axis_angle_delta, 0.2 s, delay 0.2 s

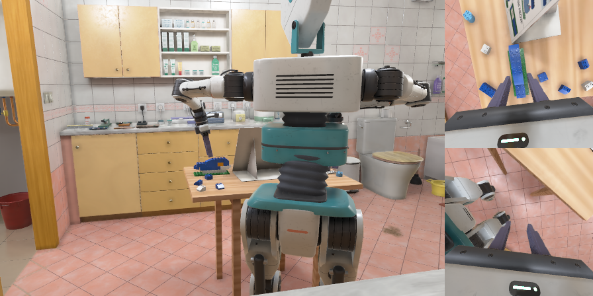R 259 -101 145, 0 0 -100, 83 -55 0, 46. L 511 512 114, 11 -18 -98, -88 -47 -1, 46. Base. Camera -1065 -57 475, 94 29 -19, 30 -95 -1

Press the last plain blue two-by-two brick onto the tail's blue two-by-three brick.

right position: 0.0 0.0 0.0
left position: -4.8 -1.3 0.0; rotation: 0.49 0.31 0.82 8.3
